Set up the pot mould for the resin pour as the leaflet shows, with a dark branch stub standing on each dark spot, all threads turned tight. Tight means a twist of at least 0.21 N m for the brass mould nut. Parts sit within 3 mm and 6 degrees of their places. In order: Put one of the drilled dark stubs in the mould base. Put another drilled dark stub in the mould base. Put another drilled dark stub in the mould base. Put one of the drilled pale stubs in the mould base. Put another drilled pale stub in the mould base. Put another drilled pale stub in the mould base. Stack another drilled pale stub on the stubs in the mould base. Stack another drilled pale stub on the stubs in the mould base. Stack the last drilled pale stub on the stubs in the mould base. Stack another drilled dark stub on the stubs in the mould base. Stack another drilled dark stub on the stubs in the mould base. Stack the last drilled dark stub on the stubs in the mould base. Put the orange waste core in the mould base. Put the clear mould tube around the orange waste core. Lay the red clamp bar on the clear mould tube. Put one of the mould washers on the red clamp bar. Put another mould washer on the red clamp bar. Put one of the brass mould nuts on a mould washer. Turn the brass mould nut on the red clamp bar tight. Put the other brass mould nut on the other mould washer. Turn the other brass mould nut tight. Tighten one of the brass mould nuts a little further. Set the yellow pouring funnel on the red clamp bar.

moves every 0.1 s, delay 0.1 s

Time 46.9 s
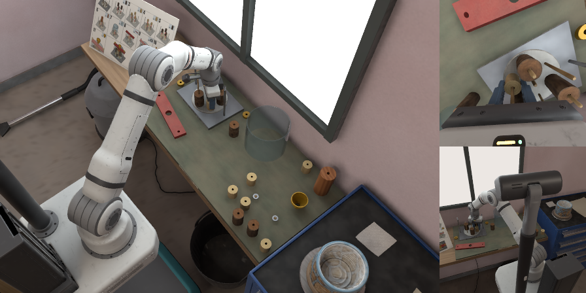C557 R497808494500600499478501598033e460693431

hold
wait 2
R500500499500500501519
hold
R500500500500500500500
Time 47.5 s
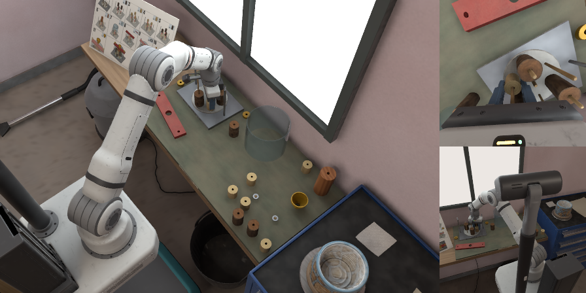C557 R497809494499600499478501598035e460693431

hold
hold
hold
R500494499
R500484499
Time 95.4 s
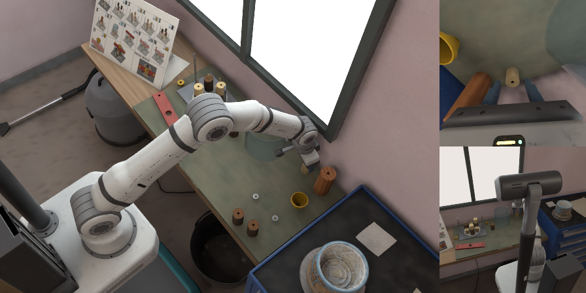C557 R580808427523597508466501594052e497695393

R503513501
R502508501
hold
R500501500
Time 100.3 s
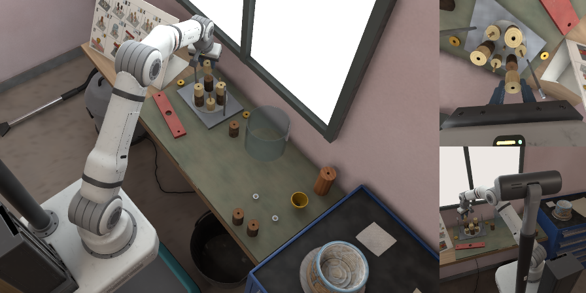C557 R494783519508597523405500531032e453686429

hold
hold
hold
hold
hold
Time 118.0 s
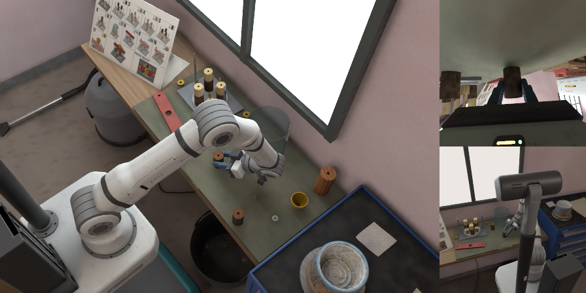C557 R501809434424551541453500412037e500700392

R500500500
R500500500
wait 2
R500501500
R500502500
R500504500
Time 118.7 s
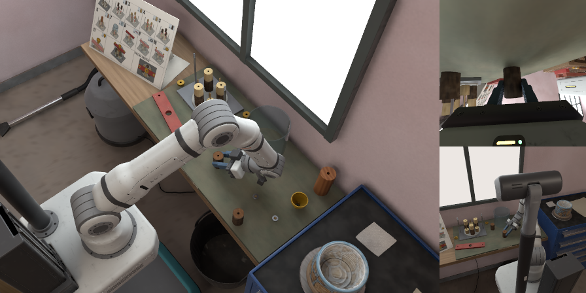C557 R501810434425552541452500412037e500700392

R500504500
R500504500
R500500500
hold
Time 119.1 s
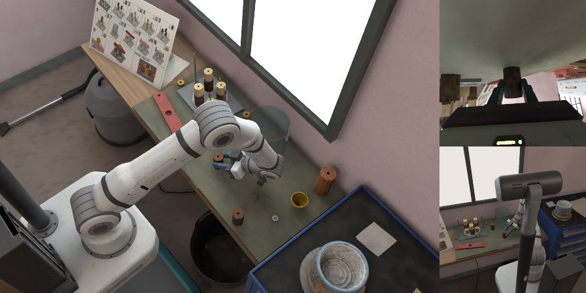C557 R501811434424551541452499412037e501701393

hold
hold
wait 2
R500500500500500500517
hold
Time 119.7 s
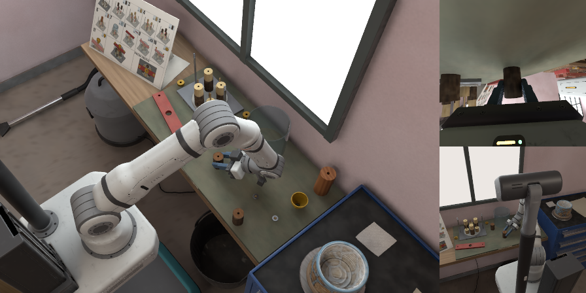C557 R501811434424551541452499412037e501701393

hold
hold
hold
R500499500497500495500
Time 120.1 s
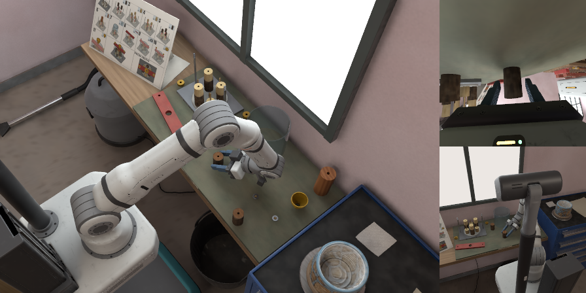C557 R501811434424551541452499412054e501701393

R501499499492499487500
R500498499488499478500
R501498499486500473500
R501498499485500471500
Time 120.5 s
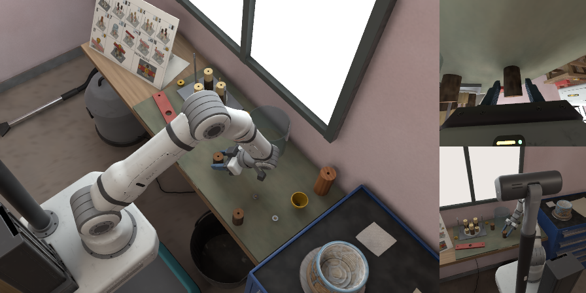C557 R501811433433566535453499412054e495693393

R502498499484500470500
R502498499483500470500
R502498498484500470500
R502498499485500473500
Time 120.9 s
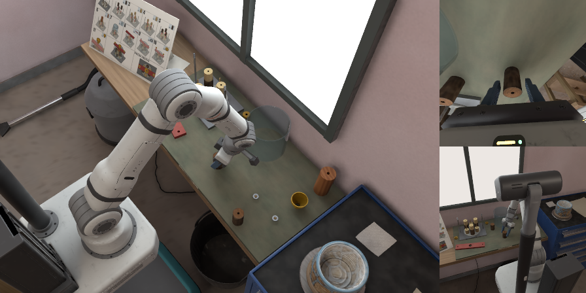C557 R502810433471595514452498412054e478678396

R502497500488500476500
R502498501492500484500
hold
hold
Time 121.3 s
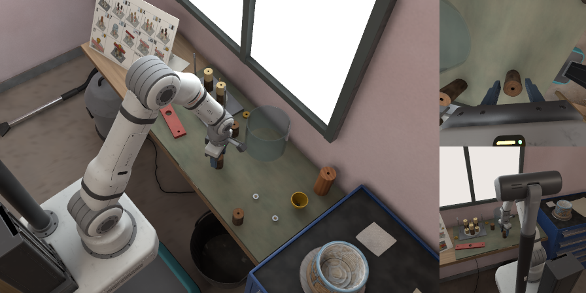C557 R502809433499600500453499412054e466672400

hold
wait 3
R500500500500500500494
hold
hold
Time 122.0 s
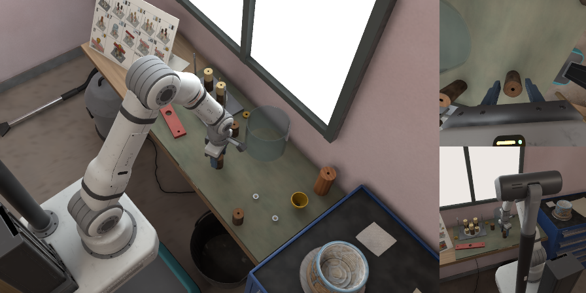C557 R503810432499600499452499412054e466672401

R500500500500500500494
hold
R500499499500500500494
hold
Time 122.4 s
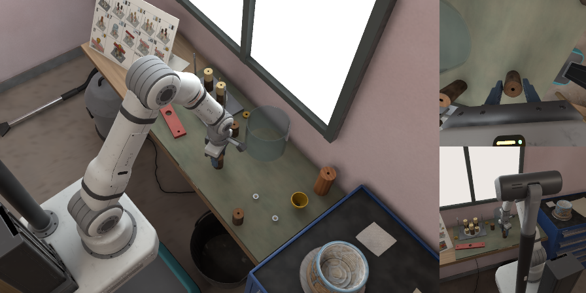C557 R503810433499600499452499412043e466672401

R500500500500500500494
hold
R500500500500500500494
R500496501
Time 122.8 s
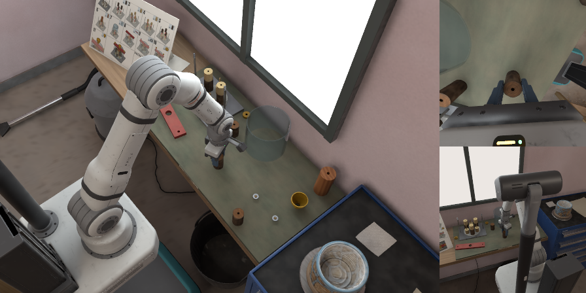C557 R503810432499600499452499412037e466672401

R500487503
R499476510500498500500
R498466526500493500500
R496461542500488500500
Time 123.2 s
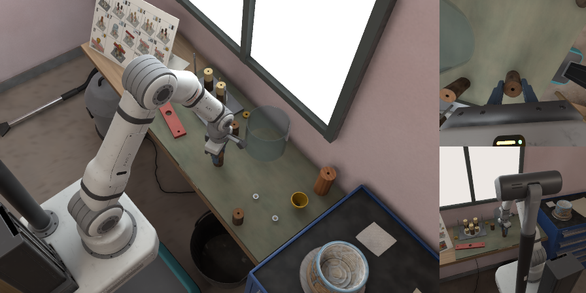C557 R503805434499600499453499412037e464670399

R494462555500485500500
R492466560500484500500
R491470563500485500500
R490472564500486500500
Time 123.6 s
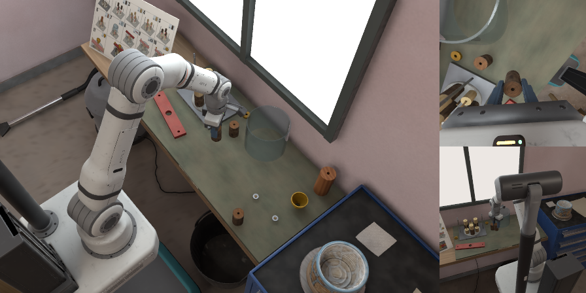C557 R501790453499600499470499405037e457669403

R490474564501487500500
R491478563501488500500
R493485557501490501500
R495493548501493501500
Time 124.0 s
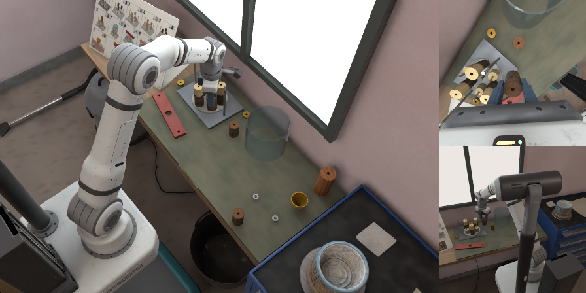C557 R498780479500600498488498401037e454674413

R498501532501496500500
R501505517
R501505506
R500502501500500500500
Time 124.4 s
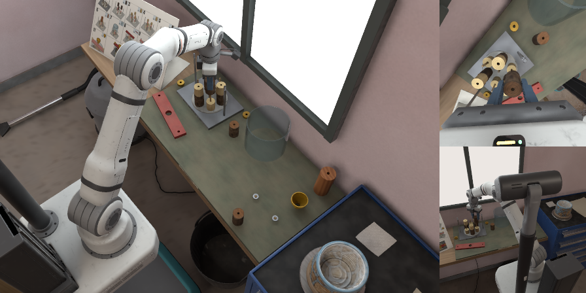C557 R497779493500600499495499400037e455680421

R500500500
hold
hold
hold
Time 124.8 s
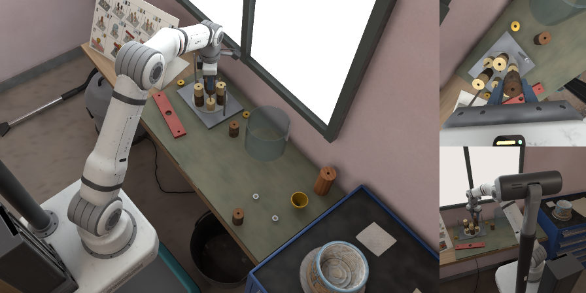C557 R497780494500600499495499400037e455681422

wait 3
R499504500
R499509500
R500512500
R500512500
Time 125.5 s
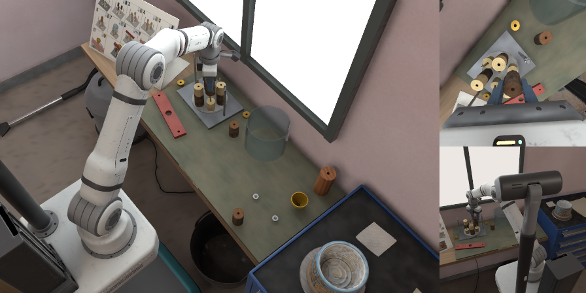C557 R497782494500600499495499400037e456681423

R500516499
R499522499
R500523500
R500519500
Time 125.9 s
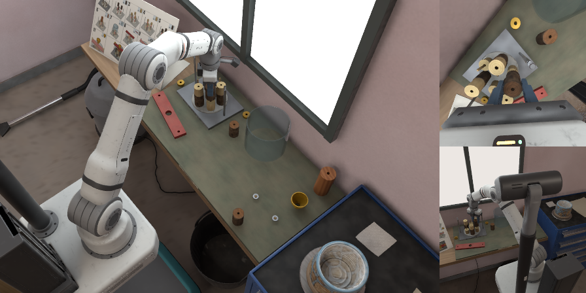C557 R497789494500600499495499400037e457684424

R500512500
R500507500
R500502500
hold
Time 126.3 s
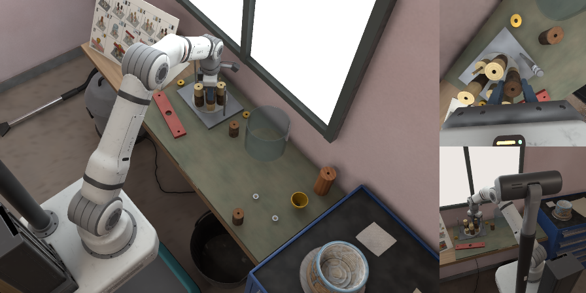C557 R497794494500600499495499400037e458686426

hold
hold
R500500500500500500519
hold
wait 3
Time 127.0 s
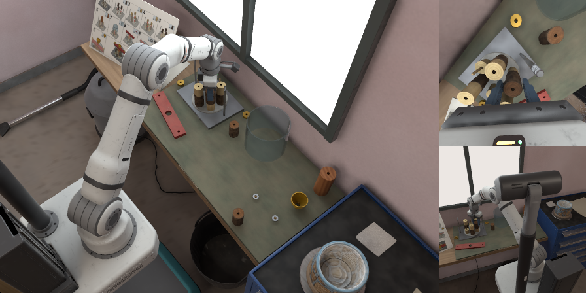C557 R497794494500600499495499400047e458686426

hold
R500498500
R500489500
R500478500
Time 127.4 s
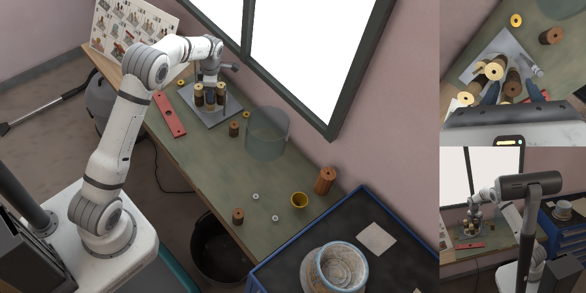C557 R497794494500600499495499400056e458686426

R502462499
R506451497500501501500
R515446491500506500500
R522451483500511500500
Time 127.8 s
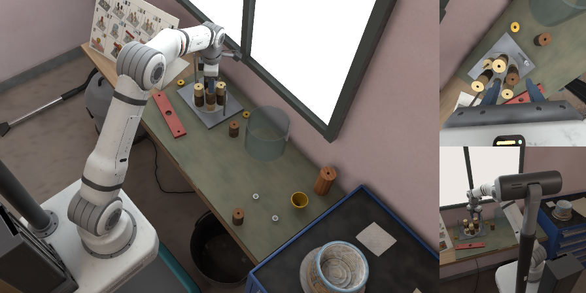C557 R498778493499600499494499400056e456681422

R529467474500517500500
R533485468500522500500
R534510463500526500500
R531529461499527500500
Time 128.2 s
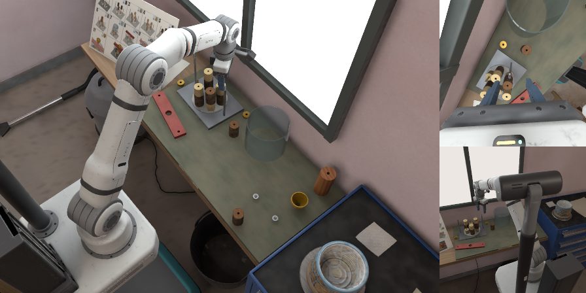C557 R510767483500600500469500405056e458676414

R523544465499524500500
R515551471499520499500
R506550480500515499500
R501543487500510499500
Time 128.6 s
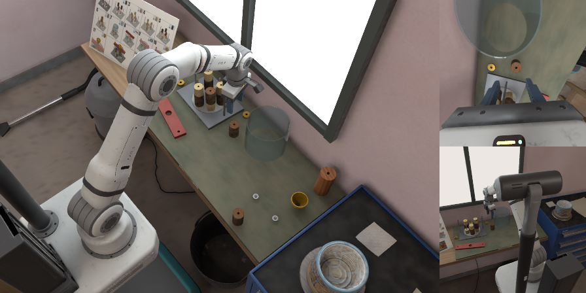C557 R518782471499600499443499418056e465677411

R499532493500506500500
R498521496
R499510498
hold
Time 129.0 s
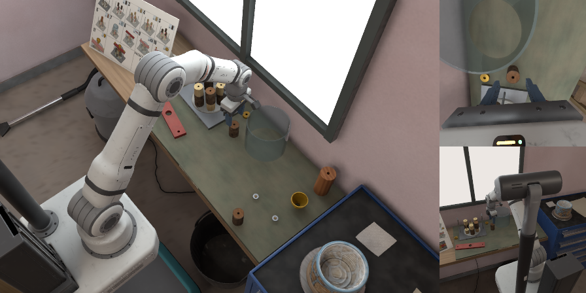C557 R518796467500600499435499424056e468681413

hold
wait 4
R500512500
R499525501
R499531500
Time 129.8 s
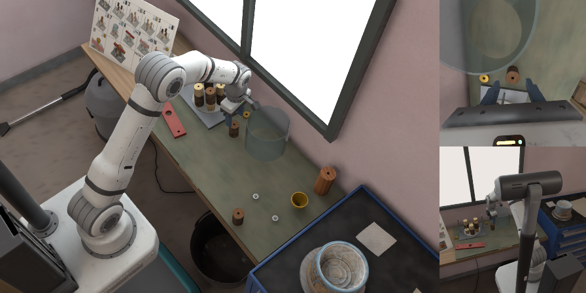C557 R518798467500600499435499424056e469682413

R500527500
R500517500
R500510500
hold
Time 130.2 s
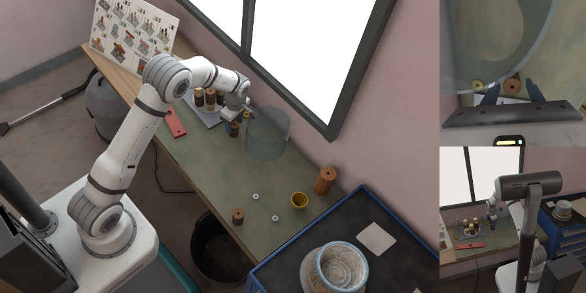C557 R518809467499600499435499424056e472687417

hold
hold
R500500500500500500494
hold
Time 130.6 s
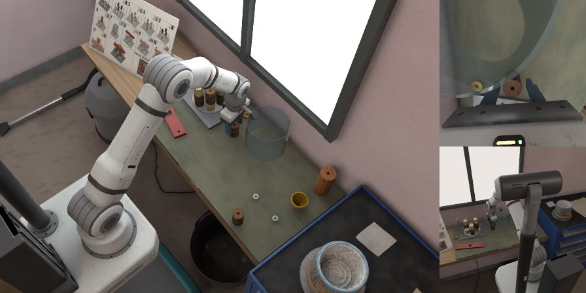C557 R518809467500600499435499424056e472687417

hold
R500499500500500500494
hold
R500499500500500500494
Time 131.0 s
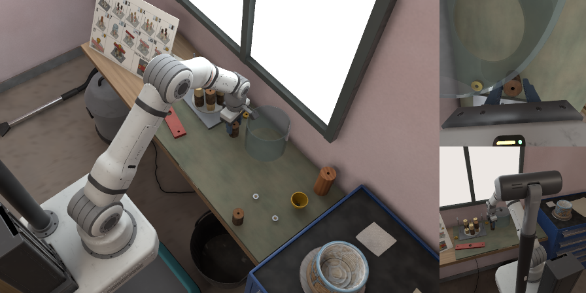C557 R518809467500600499435499424044e472687417

hold
R500500500500500500494
hold
R500500500500500500494
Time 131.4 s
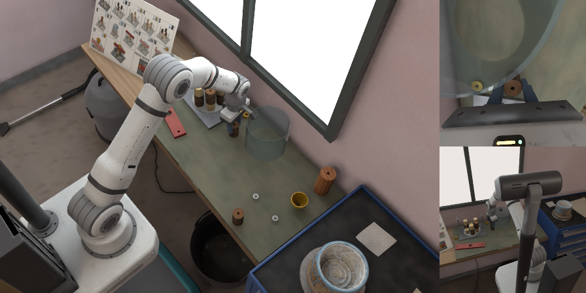C557 R518809467500600499435499424037e472687417

R500498500
R499489499
R497476498
R485462496500501499500
R471453495500503500500
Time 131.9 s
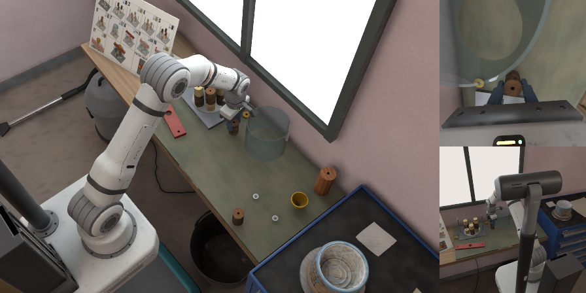C557 R517803466500600499435499424037e471685416

R458450502500505500500
R455450512500507500500
R461454529499508500500
R470458544499508501500
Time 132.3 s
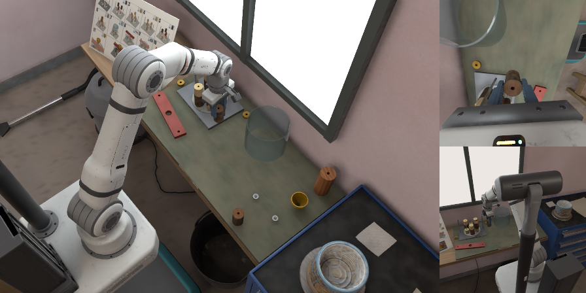C557 R501784469501600499430500429037e458672409

R485466558500508501500
R497475565501507501500
R508487567501506500500
R516497566500506500500
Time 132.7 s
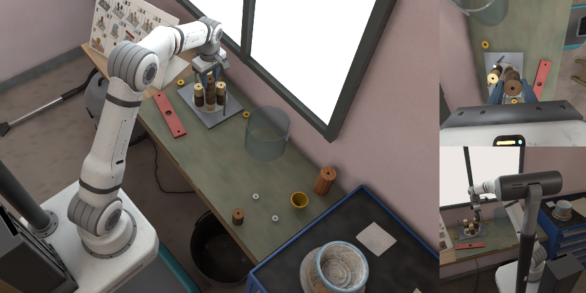C557 R496771492500600499423499437037e453675416

R520510556500505500500
R521519542501504500500
R515522523501503500500
R508518510
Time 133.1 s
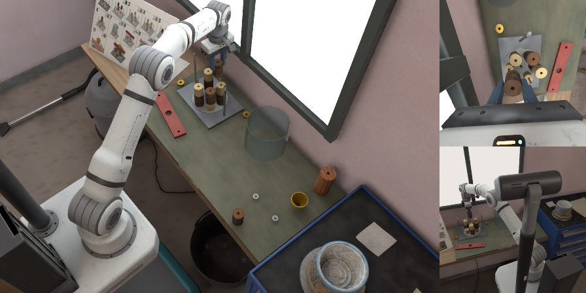C557 R504775512500600498418499442037e460694433

R503511502
hold
hold
hold
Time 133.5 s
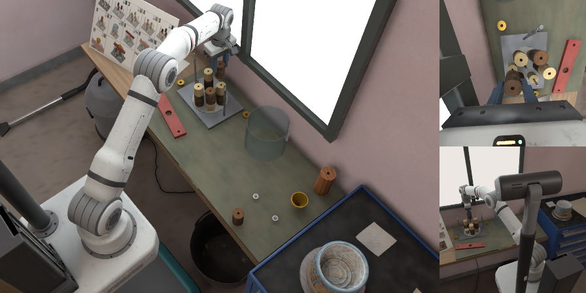C557 R505780513500600499418499443037e462699435

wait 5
R500505500
R500510500
R500512499
R500511499
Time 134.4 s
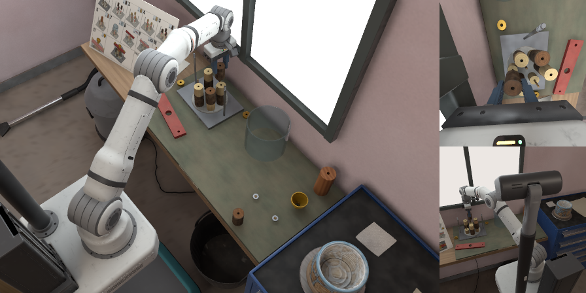C557 R506782513500600499418499443037e462700436

R500515499
R500521500
R500523500
R500519500
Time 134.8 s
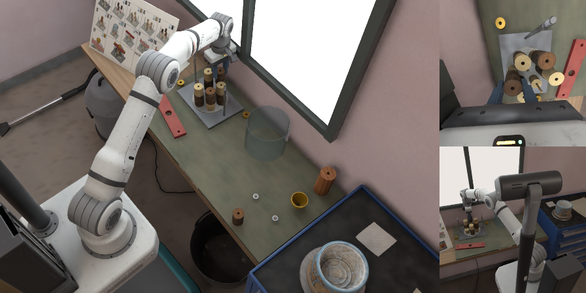C557 R506789513500600499418499443037e462702437

R499513500
R499508500
hold
hold
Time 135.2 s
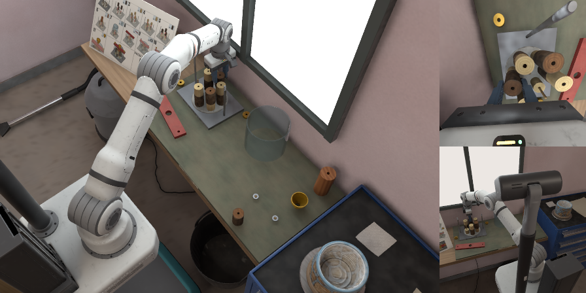C557 R505794513500600499418499443037e463704438

hold
R500500500500501499519
hold
R500500500500500500500
hold
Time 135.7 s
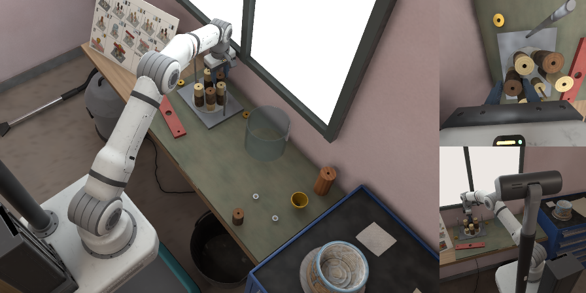C557 R505794513501600499417500444048e463704438

R500498499
R500488499
R500477499
R501465497
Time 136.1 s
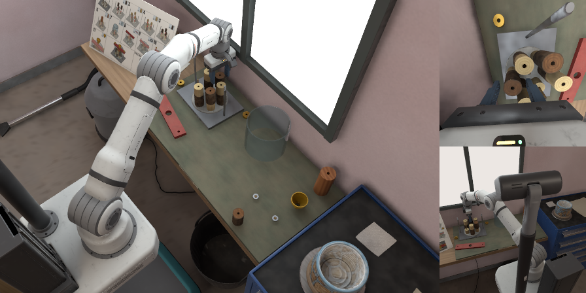C557 R505793513500600499418500443056e463703437

R502462491
R506466475
R508477456500501500500
R510487440500503500500
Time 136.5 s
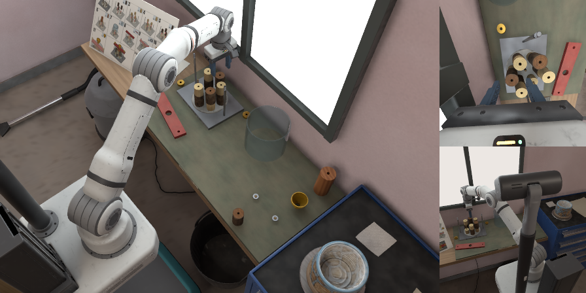C557 R506779509501600499418500443056e461695432

R509494433500507500500
R508500431500511500500
R507503431500515500500
R507506431499517500500
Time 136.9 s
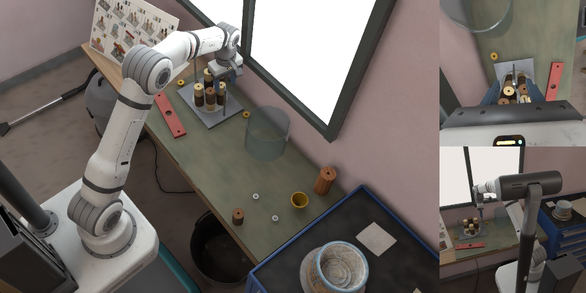C557 R510776484500600500413500450056e460678416

R507507431499518500500
R507509431499518500500
R507510431500519500500
R506511431500520500500
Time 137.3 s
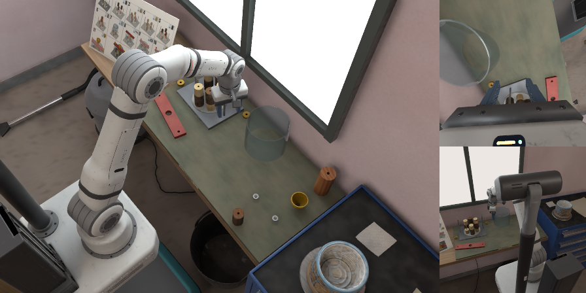C557 R512779456500600499404500473056e459669401

R506511432499520500500
R506512432499520500500
R507513432499521500500
R506514432499522501500
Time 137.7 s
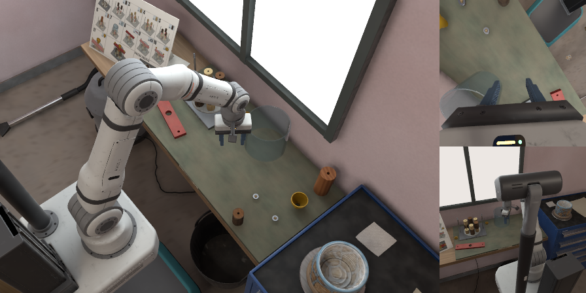C557 R514783432500600499400500496056e458663388

R506514432499522500500
R506515433500522500500
R506516434500522500500
R506515441499521500500
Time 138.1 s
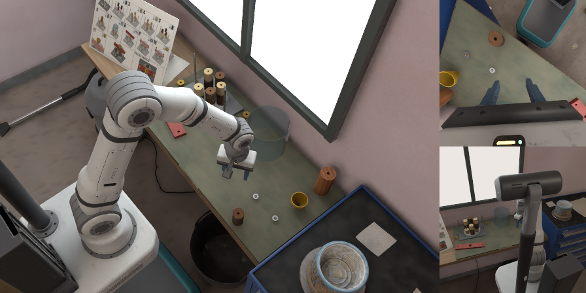C557 R516789402500600500405500530056e460661378

R505514451499518500500
R504512466499512500500
R502510478499506500500
R501506490
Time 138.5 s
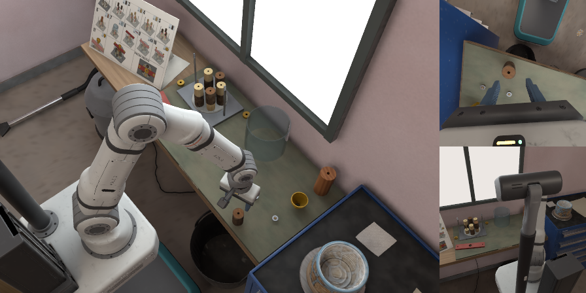C557 R517795383499600500414499552056e464662370

hold
hold
hold
hold
hold
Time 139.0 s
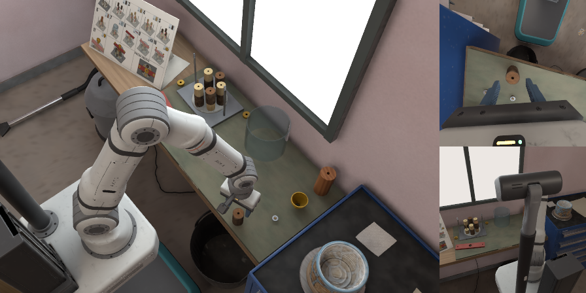C557 R518797379499600499416500554056e465663369

hold
R500512500
R501524500
R501531500
R501527500
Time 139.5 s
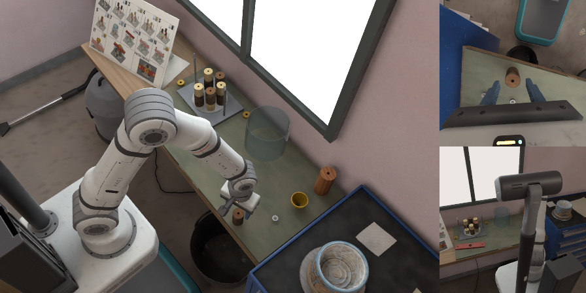C557 R518803379499600499416500554056e469665370

R499518500
R499510500
R500504500
hold
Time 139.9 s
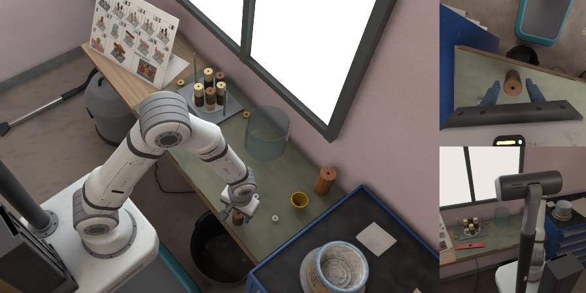C557 R518809379499600499416500554056e475669372

hold
hold
R500499500501500500494
hold
hold
